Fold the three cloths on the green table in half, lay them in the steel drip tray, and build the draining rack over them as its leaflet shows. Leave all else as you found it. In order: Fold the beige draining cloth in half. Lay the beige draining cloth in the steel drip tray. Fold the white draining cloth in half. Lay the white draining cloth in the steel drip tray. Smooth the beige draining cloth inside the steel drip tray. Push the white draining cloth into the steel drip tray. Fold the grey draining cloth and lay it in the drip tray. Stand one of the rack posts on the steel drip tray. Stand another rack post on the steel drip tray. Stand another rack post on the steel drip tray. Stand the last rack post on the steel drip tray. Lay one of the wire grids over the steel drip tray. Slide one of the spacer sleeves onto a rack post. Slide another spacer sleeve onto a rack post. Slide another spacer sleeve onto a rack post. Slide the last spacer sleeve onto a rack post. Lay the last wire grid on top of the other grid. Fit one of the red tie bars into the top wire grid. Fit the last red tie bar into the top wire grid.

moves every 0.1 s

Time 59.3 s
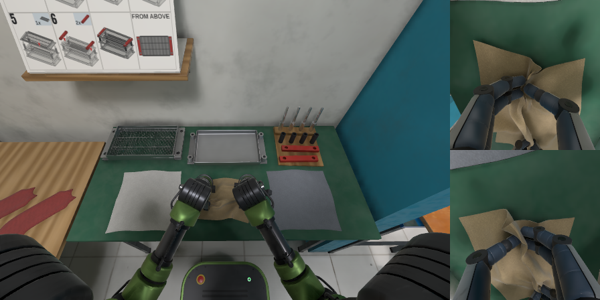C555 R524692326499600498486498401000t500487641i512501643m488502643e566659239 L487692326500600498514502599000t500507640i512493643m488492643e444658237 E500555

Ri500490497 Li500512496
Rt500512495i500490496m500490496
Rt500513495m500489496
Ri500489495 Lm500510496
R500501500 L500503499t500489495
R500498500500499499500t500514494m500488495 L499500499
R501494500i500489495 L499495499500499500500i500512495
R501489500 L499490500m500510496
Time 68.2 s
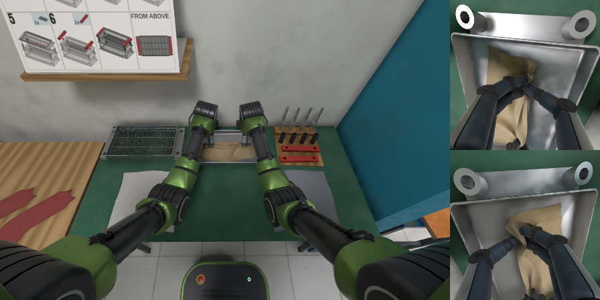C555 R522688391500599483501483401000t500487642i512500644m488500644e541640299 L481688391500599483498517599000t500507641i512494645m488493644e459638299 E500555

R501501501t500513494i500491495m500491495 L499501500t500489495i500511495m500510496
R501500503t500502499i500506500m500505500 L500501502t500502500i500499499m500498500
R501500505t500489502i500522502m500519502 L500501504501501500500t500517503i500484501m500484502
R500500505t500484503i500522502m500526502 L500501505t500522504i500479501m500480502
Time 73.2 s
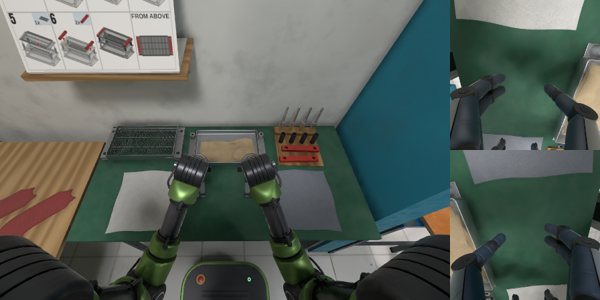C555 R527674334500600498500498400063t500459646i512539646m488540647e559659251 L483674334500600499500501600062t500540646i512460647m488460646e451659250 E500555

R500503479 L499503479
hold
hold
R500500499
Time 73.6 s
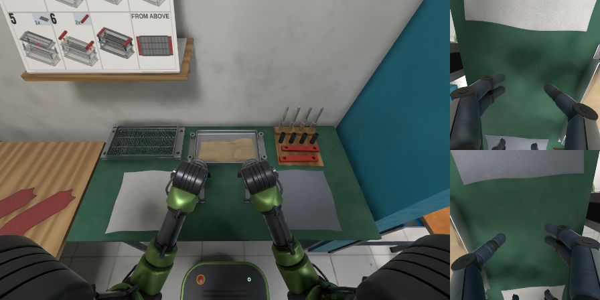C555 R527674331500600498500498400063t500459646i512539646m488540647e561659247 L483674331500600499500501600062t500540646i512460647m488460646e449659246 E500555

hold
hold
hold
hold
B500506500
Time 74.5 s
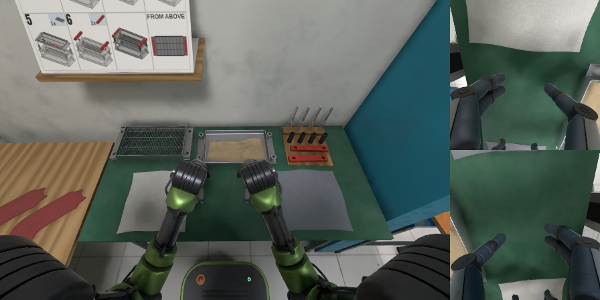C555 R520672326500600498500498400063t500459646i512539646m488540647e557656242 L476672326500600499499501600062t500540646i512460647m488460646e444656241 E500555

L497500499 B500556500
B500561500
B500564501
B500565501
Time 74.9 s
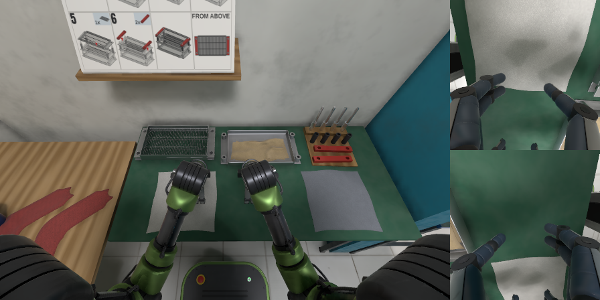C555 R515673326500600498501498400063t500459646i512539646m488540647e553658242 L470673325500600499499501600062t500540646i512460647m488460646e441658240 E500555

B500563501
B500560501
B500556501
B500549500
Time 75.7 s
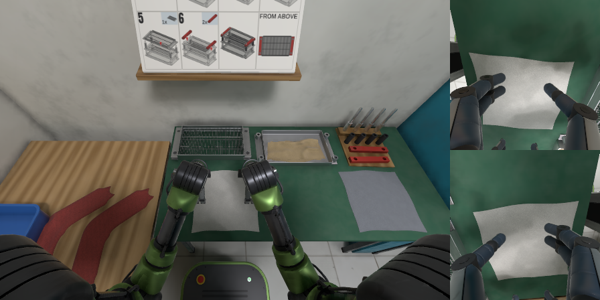C555 R523671325500600498500498400063t500459646i512539646m488540647e559656241 L479671325500600499499501600062t500540646i512460647m488460646e446656240 E500555

hold
R502501499 L502500499 B500500500
R500505498 L500505499
R498511498 L498512498
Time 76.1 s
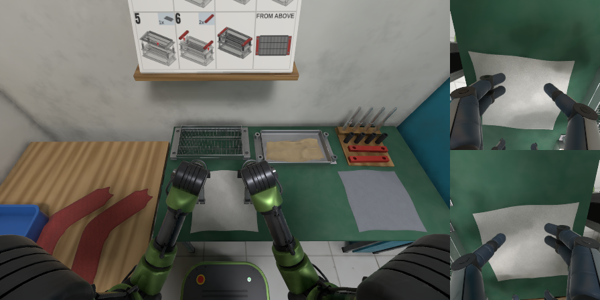C555 R522676325500600498500498400063t500459646i512539646m488540647e557660240 L478676325500600499499501600062t500540646i512460647m488460646e444660239 E500555

R498518497 L498519497
R499523497501500500500 L500523497
R500526496 L501526497
R501527496 L501526496
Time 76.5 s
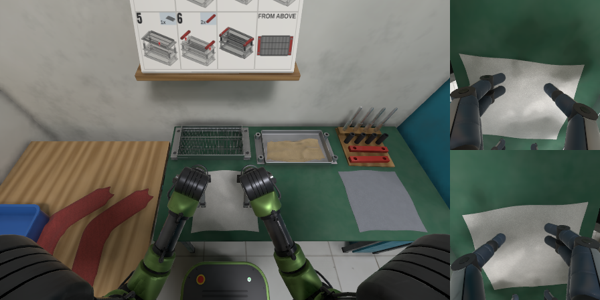C555 R523683324500600498500498400063t500459646i512539646m488540647e560660237 L479683324500600498500502600062t500540646i512460647m488460646e443660236 E500555

R501524497501500500500 L501524497
R500520497 L500519497
L500512498
R500506498
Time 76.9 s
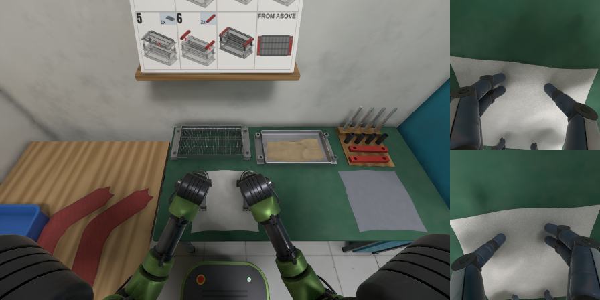C555 R523691323500600499500499400063t500459646i512539646m488540647e561660233 L479690323500600499499501600062t500540646i512460647m488460646e442660233 E500555

L500502499
R500500499
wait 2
R500500499 L500500499
R500502499 L500501499
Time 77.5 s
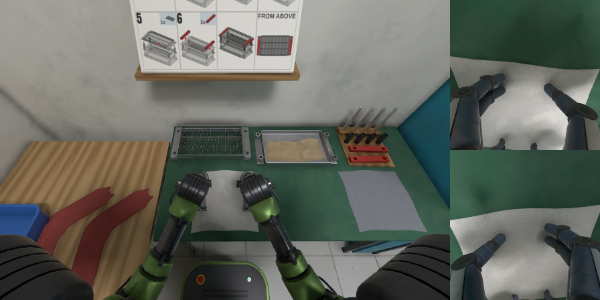C555 R523691323500600499500499400063t500459646i512539646m488540647e561660233 L479691323500600499499501600062t500540646i512460647m488460646e441660233 E500555

R500503499 L500502499
R500503499 L500503499
R500503499 L500504499
R500504499 L500504499
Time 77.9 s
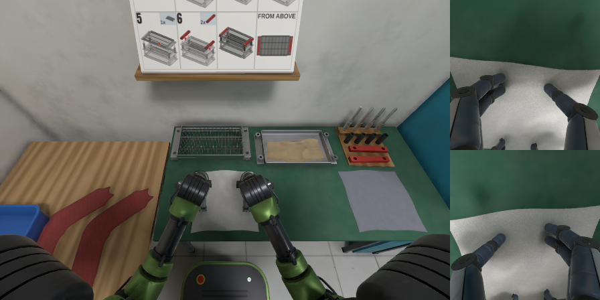C555 R523692323500600499500499400063t500459646i512539646m488540647e562660233 L479692323500600499499501600062t500540646i512460647m488460646e441660233 E500555

L500504499500501500500t500501500
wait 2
R500503499 L500503499t500501500
hold
R500502499 Lt500502500
Ri500501501 Li500501500
hold
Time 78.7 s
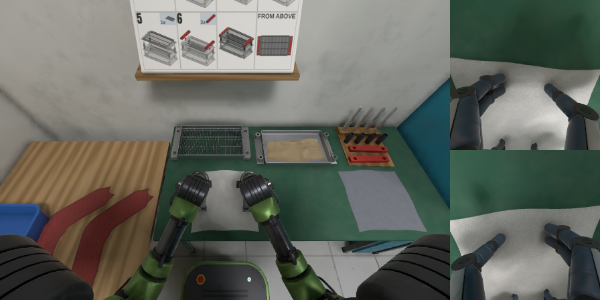C555 R523692324500600499500499400063t500459646i512539647m488540647e561660233 L479692324500600499500501600063t500540645i512460646m488460646e441660233 E500555

Lt500502500
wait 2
Rt500505500i500495500m500495500 Lt500495500i500505500m500505500
R500503500 L500502499
hold
Rt500505500i500495500m500495500 Lt500495500i500505500m500505500
Rt500505500 L500503499t500495500i500505500m500505500
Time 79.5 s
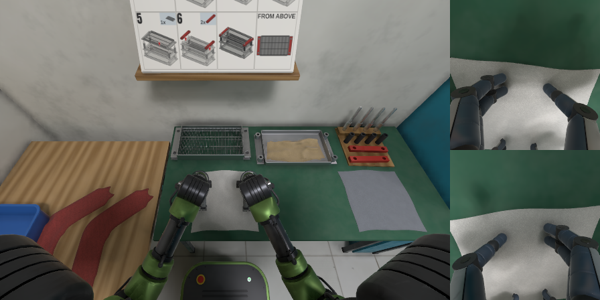C555 R523692324500600499500499400060t500462646i512538647m488539647e561660234 L479692324500600499500501600058t500538645i512462647m488465647e441660233 E500555

Rt500505500m500499500 Li500501500m500505500
R500502499t500505500i500495500 Lt500499500m500505500
Rt500505500i500495500 Lm500505500
R500503499t500505500 Lm500505500
Rt500505500i500495500 Lm500505500
Rt500506500
Ri500499500 Lt500499500m500505500
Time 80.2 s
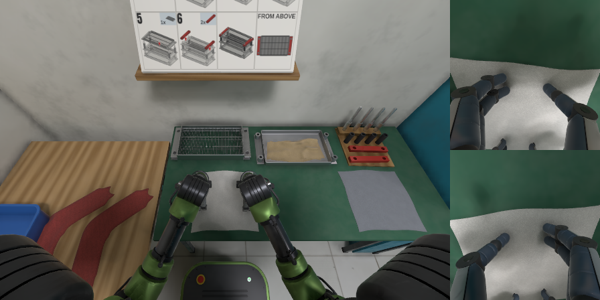C555 R523692324500600499500499400054t500467646i512537647m488539647e562660233 L479692324500600499500501600056t500539645i512462646m488468647e441660233 E500555

Rt500506500
Lt500499500
R500503499t500506500i500499500 Lt500495500i500504500m500504499
Ri500499500 L499502500t500485497i500511498m500512497
Rt500507499 Lt500476494i500518497m500518495
Ri500499500 L500502499t500475493i500520496m500518495
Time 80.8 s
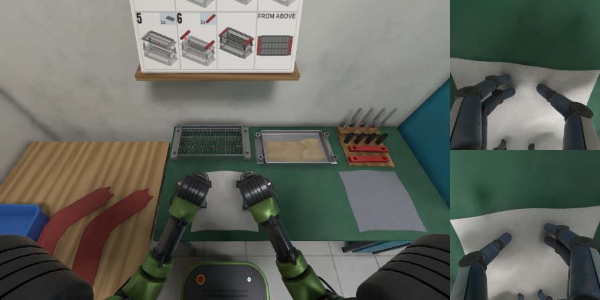C555 R522692324500600500500500400052t500470646i512539647m488539647e562660233 L479692323500600499500501600029t500522642i512472645m488480644e441660233 E500555

Rt500507499i500499500 L500502499t500480494i500518496m500516496
Rt500506500 Lt500487497i500515497m500513498
Rt500505500 Lt500491498i500511498m500511498
R500500499t500505500 Lt500509507i500496504m500494505
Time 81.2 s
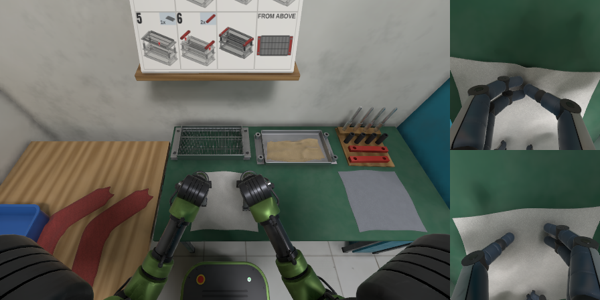C555 R522692324500600500500500400048t500474646i512538647m488539647e561660233 L479693323500600499500501600000t500507638i512488642m488494641e441660232 E500555

Rt500506500 L500499499t500509508i500495505m500494506
R500500499t500506500 Li500496504m500495505
Rt500506500 Lt500502503i500499503m500500503
Rt500507500 Lt500499502i500502502m500502502
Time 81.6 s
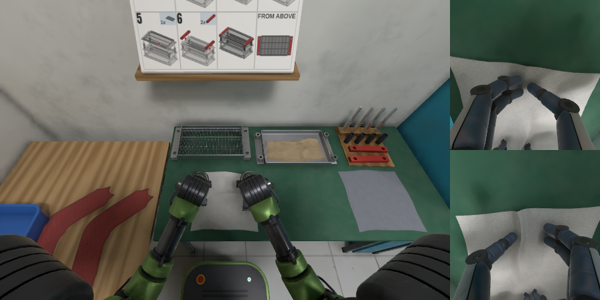C555 R522692324500600499500499400042t500479646i512538647m488538647e561660233 L479692323500600499500501600006t500512644i512487646m488491646e441660233 E500555

Rt500507499 Lt500498501i500503501m500503501
Rt500507499 Lt500497501i500504501m500504501
Rt500507499 Lt500495500i500505500m500506500
Rt500506500 Li500506500
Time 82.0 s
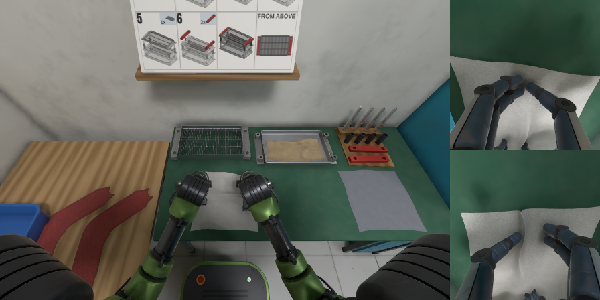C555 R522692324500600499500499400034t500486645i512537647m488538647e561660234 L479692323500600499500501600003t500510646i512488647m488493647e441660233 E500555

Rt500505500i500501500m500501500 Lt500494500i500507499m500501499
Rt500505500 Lt500495500i500507499
Rt500505500 Lt500495500i500502499
Rt500505500 Lt500496498i500506498m500504499
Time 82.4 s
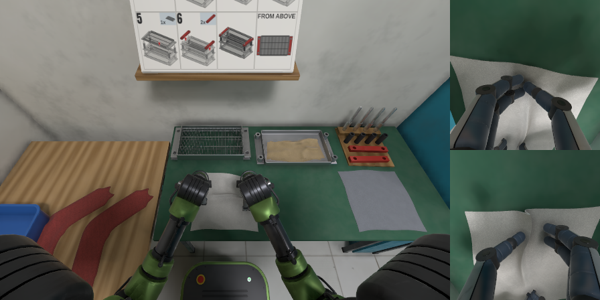C555 R522692324500600499500499400028t500493646i512538647m488539647e561660234 L479692323500600499500501600000t500506646i512489648m488494647e441660233 E500555

Rt500505500 Lt500487493i500513495m500511496
Rt500506500 Lt500480488i500520491m500517492
Rt500507496i500494499m500494499 Lt500479487i500522490m500518491
Rt500514492i500486498m500486498 Li500516492
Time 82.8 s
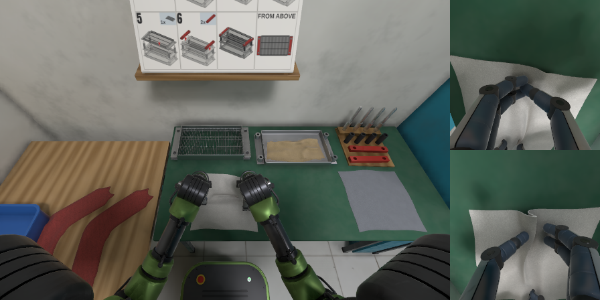C555 R522692324500600499500499400019t500499644i512536646m488536646e561660234 L479692323500600498500502600000t500500643i512497645m488497646e441660233 E500555

Rt500520487i500479496m500479496 Lt500483489
Ri500482496m500482496 Li500514493
Rt500512494i500487497m500487497 Lt500484490
Rt500508496i500489497m500489497
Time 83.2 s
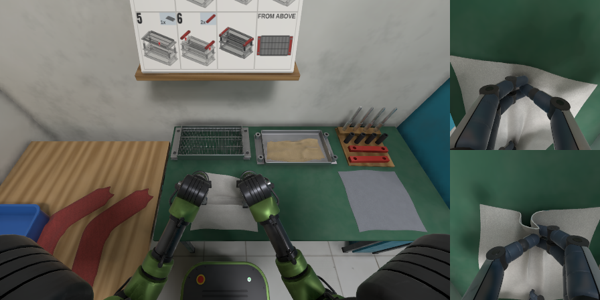C555 R522692324500600499500499400000t500514636i512523645m488520643e561660234 L479692323500600499500501600000t500500643i512497645m488497646e441660233 E500555

Ri500489497m500491498
Rt500505497i500488497m500491498
hold
hold
Ri500488496
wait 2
R500499500 L500499500
R500497500 L500495500
R500495500 L500491500
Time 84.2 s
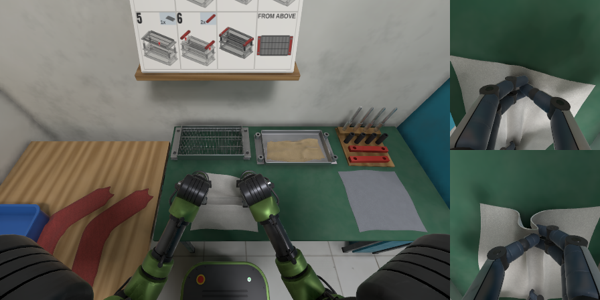C555 R522691324500600499500499400000t500513637i512522645m488518644e561660234 L479692323500600499500501600000t500500643i512497645m488498646e441660233 E500555

R500493499i500487496 L500488500
R500493499 L500488499
R500494499m500493498 L500489499
R500496499
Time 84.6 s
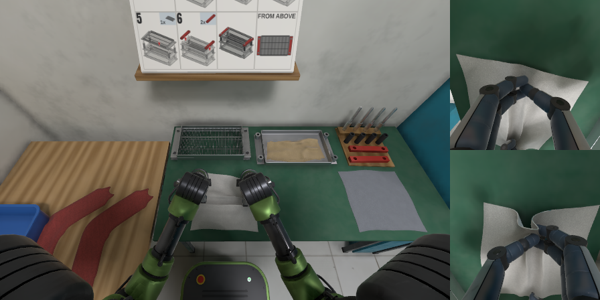C555 R522689324500600499500499400000t500513637i512522645m488518644e561660234 L479688323500600499500501600000t500500643i512497645m488498645e442660233 E500555

Lt500490495i500509496m500511495
Lt500496497i500504498m500505497
L500499499t500502501i500499501m500501500
Lt500503501i500498501m500499500
hold
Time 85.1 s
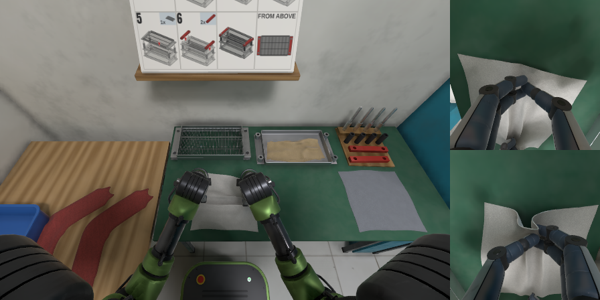C555 R522689324500600499500499400000t500513637i512522645m488517644e561660234 L479687323500600499500501600000t500503644i512495646m488497646e442660234 E500555

R500499499 L501499499500501500500t500505501i500496501m500496501
R500498500 L502499500500502500500t500520503i500483502m500482503
R500497500 L503499500500503500500t500536502i500469502m500469502
R500496501 L503499500500504500500t500537500i500466500m500466500
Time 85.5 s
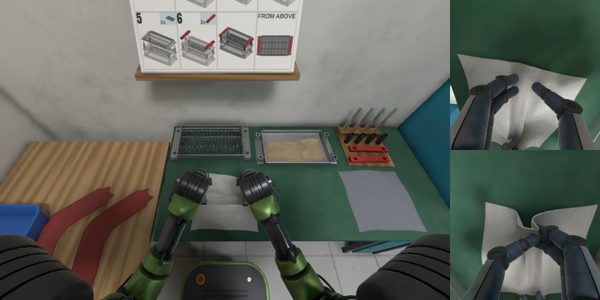C555 R522688324500600499500499400000t500513637i512522645m488517644e561660234 L479687323500600499503501600033t500527647i512476649m488477649e442660234 E500555

R500495501 L504499499500505500500t500527499i500474499
R500495502 L505498499500506500500i500484498m500482498
R500495502 L505498500500507500500i500493499
R500495502 L505498500500507499500m500495499
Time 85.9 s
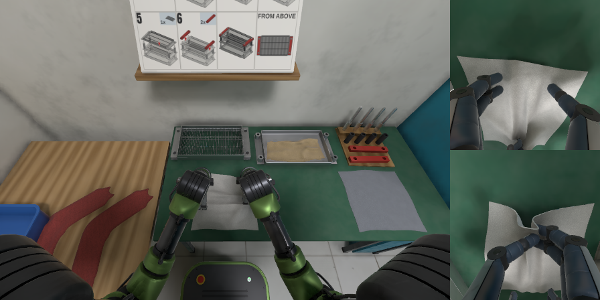C555 R522687325500600499500499400000t500513637i512522645m488517644e560660235 L481687324500600498510502599074t500546646i512455647m488455647e442660235 E500555

R500495501 L504499500500506499500t500500499
R500495501 L503499499500505500500
R500497500501500500500 L503499499t500499500
R500498500 L502499499
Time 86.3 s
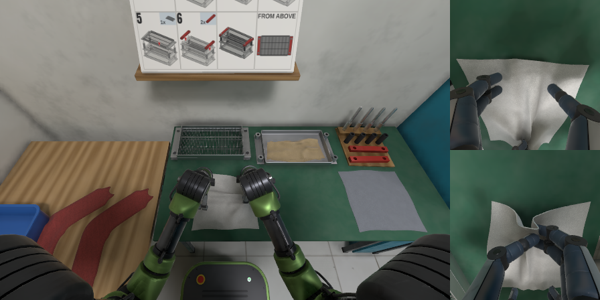C555 R522686325500600499500499400000t500513637i512522645m488517644e560660236 L482687324500600498515502599074t500546645i512455647m488455647e443660235 E500555

hold
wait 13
L500502499
L500504499
L500507498
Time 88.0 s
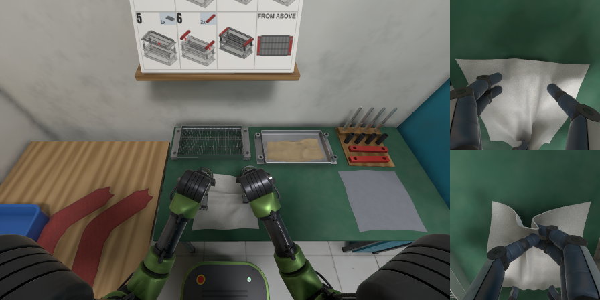C555 R522686325500600500500500400000t500513637i512522645m488517644e560660236 L482687324500600498515502599073t500546646i512455647m488455647e442660235 E500555

L500509498501501499500
L500509498
L500508498
L501505499500500500500
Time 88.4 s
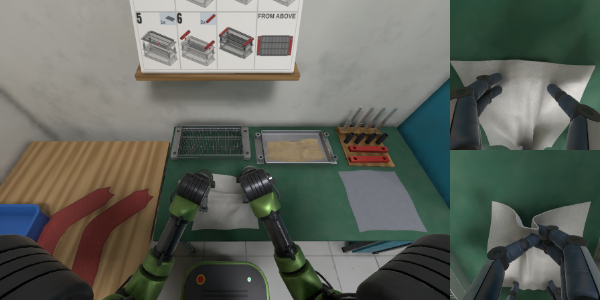C555 R522686325500600500500500400000t500513637i512522645m488517644e560660236 L482690323500600499516501599073t500546646i512455647m488455647e442660233 E500555

L501502499
hold
hold
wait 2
L500500499
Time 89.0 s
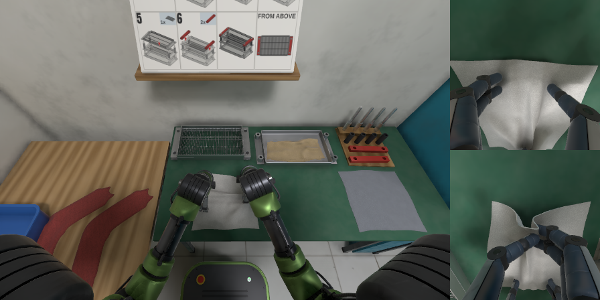C555 R522686325500600500500500400000t500513637i512522645m488517644e560660236 L483691323500600499516501599073t500546646i512455647m488455647e442660233 E500555

L500502499
L500503499
L500504499
L500504499
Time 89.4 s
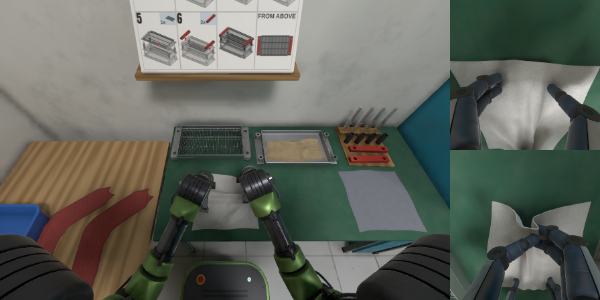C555 R522686325500600500500500400000t500513637i512522645m488517644e560660236 L483692323500600499516501599073t500546646i512455647m488455647e441660233 E500555

L500504499
L500505499t500501500
L500504499
hold
L500503499i500501500
hold
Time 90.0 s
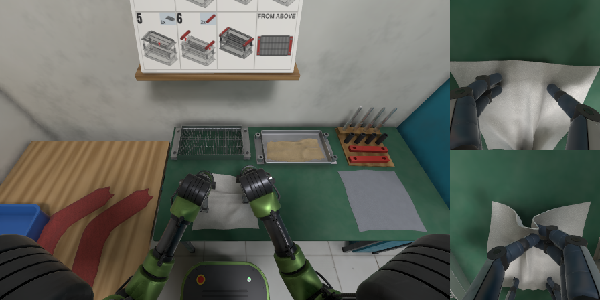C555 R522686326500600500500500400000t500513637i512522645m488517644e560660236 L483692324500600499516501599073t500545645i512455646m488455646e441660233 E500555

hold
Lm500501500
Lt500502500
hold
hold
Lt500495500i500506500m500505500
hold
Lm500505500
Lt500495500m500505500
Lt500495500m500505500
Lt500499500i500501500m500505500
Lm500505500
Lm500505500
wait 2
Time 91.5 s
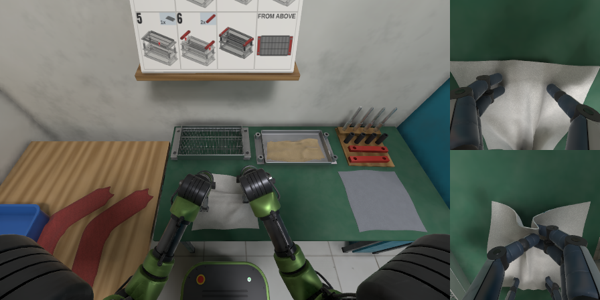C555 R522686326500600500500500400000t500513637i512522645m488517644e560660236 L483692324500600499516501599070t500545645i512456646m488459646e441660233 E500555

Lt500494500i500504500m500504500
Lt500484499i500512500m500511499
Lt500475496i500519498m500519497
Lt500474495i500521498m500521497
Lt500477494i500523496m500519496
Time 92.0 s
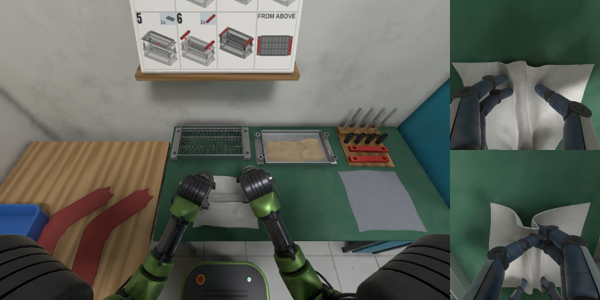C555 R522686326500600500500500400000t500513637i512522645m488517644e560660236 L483692323500600499516501599037t500524642i512465645m488474645e441660233 E500555

Lt500484495i500522496m500516496
Lt500488496i500519496m500514497
L499502499t500491498i500513498m500511498
Lt500492499i500510499m500509499
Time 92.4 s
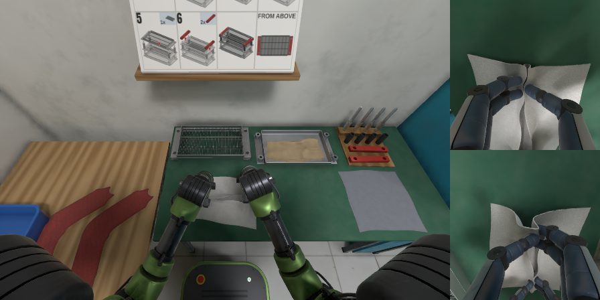C555 R522680332500600500500500400000t500513637i512522645m488517644e559654243 L482687330500600499516501599002t500508638i512488642m488490641e441654239 E500555

L500502499t500493499i500508499m500508499
L500503499t500492498i500508498m500509498
Lt500490497i500509498m500510498
Li500510497m500510497
Lt500489496m500511497
Li500511496
Lt500488495m500512496
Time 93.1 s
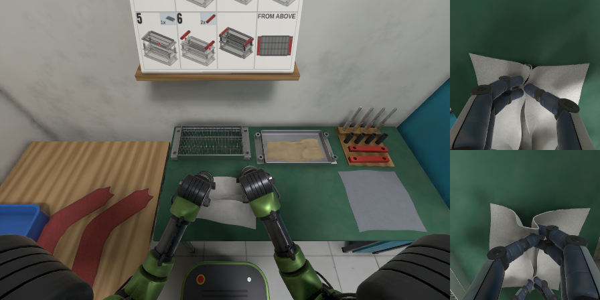C555 R522686326500600500500500400000t500513637i512522645m488517644e560660237 L483693324500600499516501599000t500508641i512489644m488492644e441660233 E500555

hold
R500499500 L500501499500499500500i500511496
R500498501 L500498499
R500496501 L500493499500498500500t500487494i500512495m500512495
R500494501 L500488499500497501500m500513495
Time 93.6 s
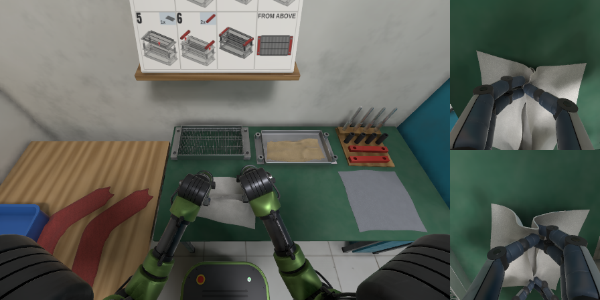C555 R522685326500600500500500400000t500513637i512522645m488517644e560660237 L483692323501600499515501599000t500506641i512492643m488493644e441660233 E500555

R500492501 L500483498500497501500i500510496
R500491501 L500479499500497500500t500489495m500513495
R500489501 L500478499500496500500i500510496
R500487501 L500477499500496500500t500488494
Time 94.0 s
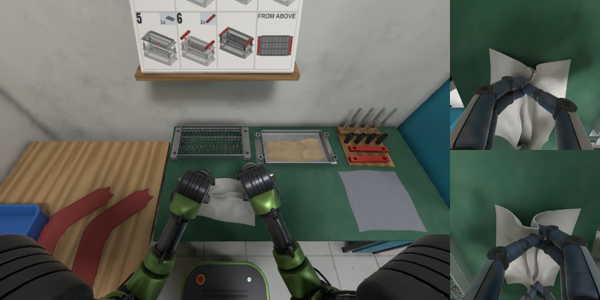C555 R522682326500600500500500400000t500513637i512522645m488517644e559660238 L482685323500600499510501599000t500505641i512493643m488494645e442660235 E500555

R500485502 L500477499500496500500m500513494
R500483502 L500476500500496500500i500510496
R500482503 L499476501500496500500t500487494
R500480503 L499476501500496501500
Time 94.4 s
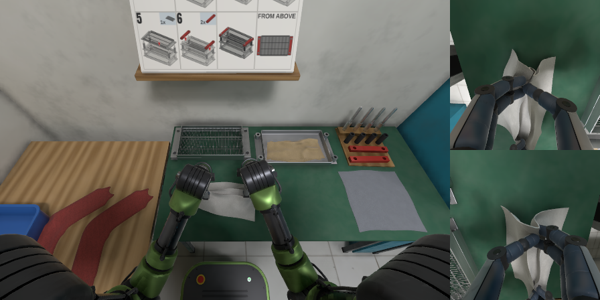C555 R522677327500600500500500400000t500513637i512522645m488517644e557660241 L482678323500600499506501600000t500505641i512493644m488494645e444660239 E500555

R500479503 L499477501500497501500i500511496
R500479502 L500478501500497500500i500511495m500514493
R500479502 L499480501500497500500t500487493i500512495
R500480502 L499482502500497500500
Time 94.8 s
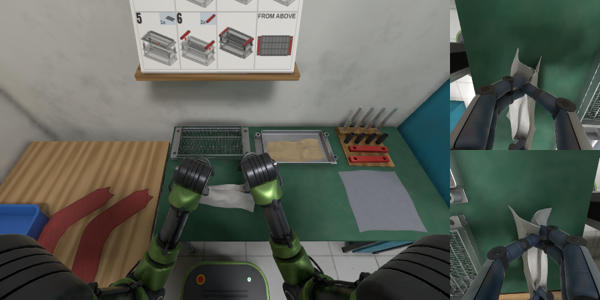C555 R522669329500600500500500400000t500513637i512522645m488517644e555660245 L482670324500600499502501600000t500505641i512493644m488494645e447660243 E500555

R500482502 L499485501
R500485501 L499487501500498500500
R500490501
hold
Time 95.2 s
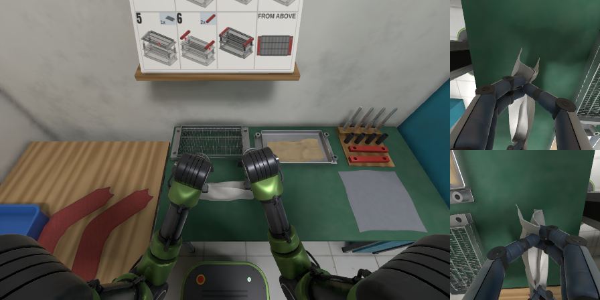C555 R522659336500600500500500400000t500513637i512522645m488517644e553654255 L481660331500600499500501600000t500505641i512493644m488494645e448654252 E500555

hold
hold
R500499499
hold
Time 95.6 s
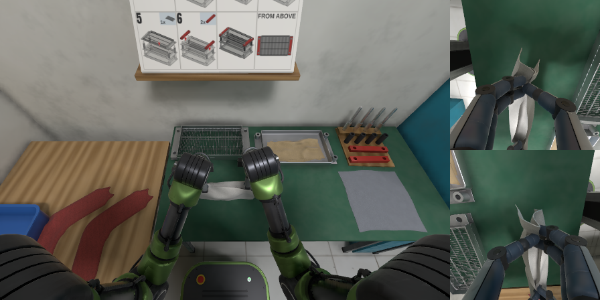C555 R522659336500600500500500400000t500513637i512522645m488517644e553654256 L481660331500600499500501600000t500505641i512493644m488494645e448654253 E500555

hold
hold
hold
L500499499
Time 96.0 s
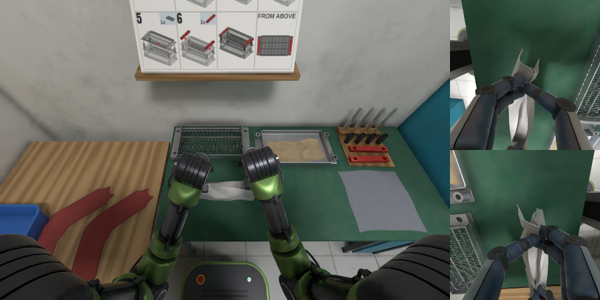C555 R522659336500600500500500400000t500513637i512522645m488517644e553654256 L481660331500600499500501600000t500505641i512493644m488494645e448654253 E500555

hold
hold
hold
hold
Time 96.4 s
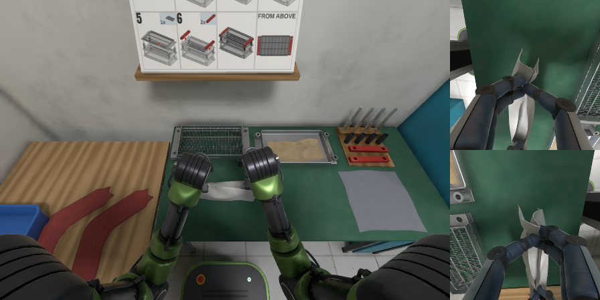C555 R522659336500600500500500400000t500513637i512522645m488517644e553654256 L481660331500600499500501600000t500505641i512493644m488494645e448654253 E500555

hold
hold
hold
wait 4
B500499500
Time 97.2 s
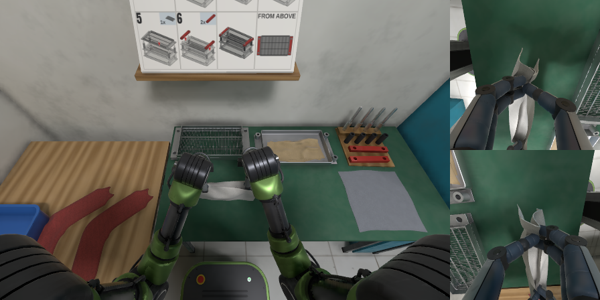C555 R522659336500600500500500400000t500513637i512522645m488517644e553654256 L481660331500600499500501600000t500505641i512493644m488494645e448654253 E500555

B500492500
B500482500
B500470500
B500459500
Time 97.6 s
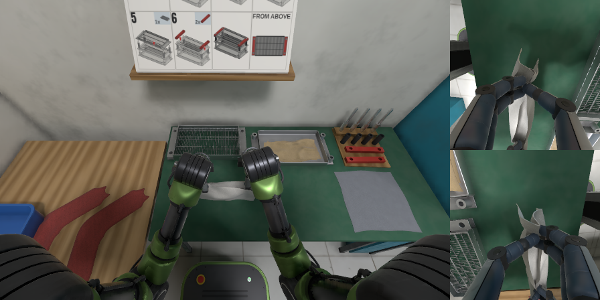C555 R524660328501600500500500400000t500513637i512522645m488517644e556655248 L484661324501600499500501600000t500505641i512493644m488494645e451656246 E500555

Lt500486493 B500450500
B500444500
B500439500
B500436500
